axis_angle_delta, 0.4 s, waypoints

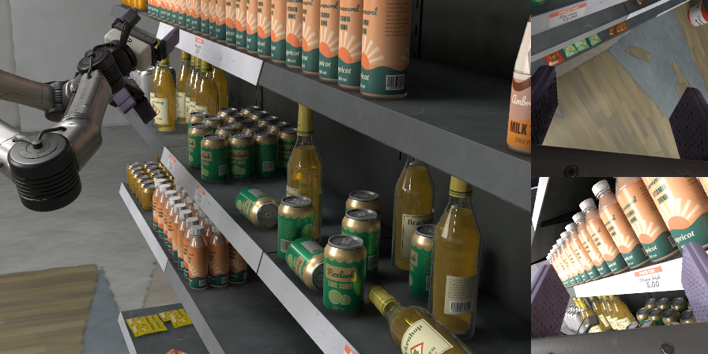R 467 -195 403, 72 53 45, 69 -63 -35, 94. L 470 42 184, 36 -69 -63, -59 -69 42, 94. Base. Camera 145 -1813 546, 32 91 -27, 94 -33 0

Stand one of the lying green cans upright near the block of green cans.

right position: 4.1 -1.7 -6.8; rotation: -0.47 0.53 -0.71 29.5
left position: 0.0 0.0 0.0
